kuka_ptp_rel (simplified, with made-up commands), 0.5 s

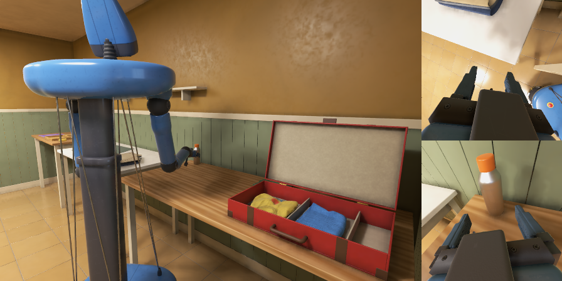R joints 6 13 86 1 -29 -1, 723 -284 898, 93 -10 -35, -10 -99 0, 94. L joints 19 -4 131 0 -94 -50, 468 350 920, 52 17 -84, -40 -81 -42, 60. Torso joints 644. Base. Camera -1042 -577 1308, 98 8 -16, 8 -100 0

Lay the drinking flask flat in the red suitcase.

R: PTP_REL {A1 0.47, A2 4.24, A3 -6.77, A4 1.05, A5 2.52, A6 -1.13}
R: GRIP(83.5)
